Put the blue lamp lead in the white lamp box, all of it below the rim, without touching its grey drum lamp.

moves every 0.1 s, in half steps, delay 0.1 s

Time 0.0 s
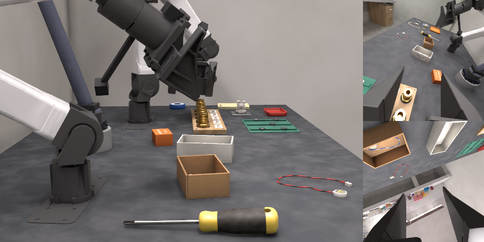C511 R509522441573560533477476594075 L514521539509525404403480486075

hold
R500502500500496500500
R500504500498490501495
R500508500496480500500
R500510500494470500496
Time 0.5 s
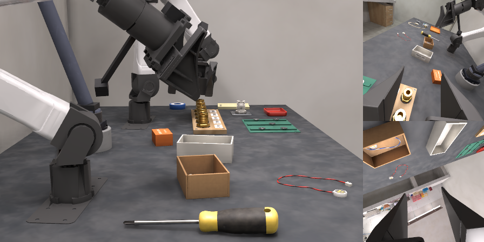C511 R509523441571560536472477593070 L514521539509525404403480486075

R498514501492462501500
R498516501490460502496
R498516501492458501500
R501514502492458501496
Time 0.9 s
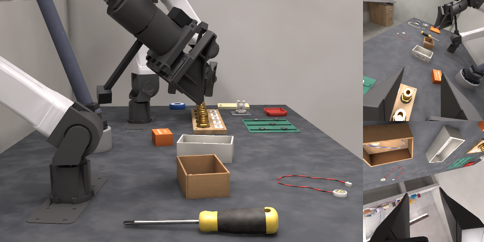C511 R509525441560563549450482585062 L514521539509525404403480486075

R501514502492456501500
R500514500493458503495
R498514501492456501500
R498514501492458501496
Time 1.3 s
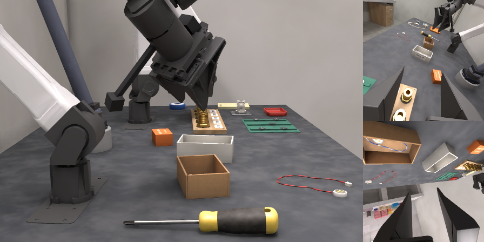C511 R509528441544567559429486569053 L514521539509525404403480486075

R497514499492458501500
R497514499492458501496
R497516499492458501500
R497516499492456501496
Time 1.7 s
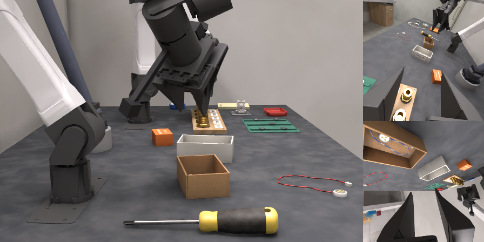C511 R509531440527571565413489548045 L514521539509525404403480486075

R497514499492456501500
R499512498492458501496
R499512498492458501500
R499514498492458501496
